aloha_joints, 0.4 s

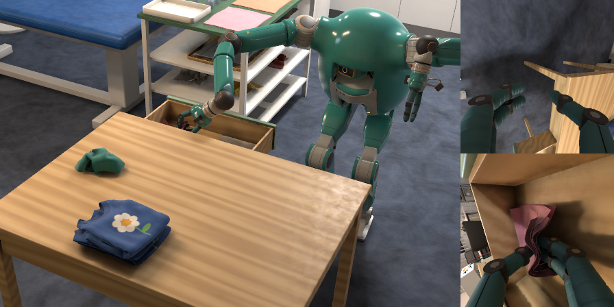R joints 105 71 -84 76 -128 94 123, 628 -508 706, 7 -73 -68, 0 68 -73, 0, tips 0 -10 147, 12 6 147, -12 6 147. L joints 146 100 -87 122 -84 83 54, 514 293 925, 42 0 -91, 91 -1 42, 35, tips 0 27 146, 12 -26 147, -12 -25 147. Torso joints 271. Base. Camera 2443 573 1978, -75 -36 -55, -45 89 2
[2.547, 1.741, -1.525, 2.135, -1.474, 1.452, 0.936, 0.28, 0.000, 0.027, 0.146, 0.012, -0.026, 0.147, -0.012, -0.025, 0.147, 1.836, 1.232, -1.470, 1.326, -2.235, 1.640, 2.153, 0.00, 0.000, -0.010, 0.147, 0.012, 0.006, 0.147, -0.012, 0.006, 0.147, 0.271, 0.000, 0.000, 0.000]

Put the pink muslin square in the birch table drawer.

[2.547, 1.741, -1.525, 2.134, -1.473, 1.451, 0.935, 0.28, 0.000, 0.027, 0.146, 0.012, -0.025, 0.146, -0.012, -0.025, 0.147, 1.838, 1.141, -1.487, 1.278, -2.257, 1.708, 2.193, 0.00, 0.000, 0.009, 0.138, 0.012, -0.007, 0.141, -0.012, -0.007, 0.142, 0.271, 0.000, 0.000, 0.000]
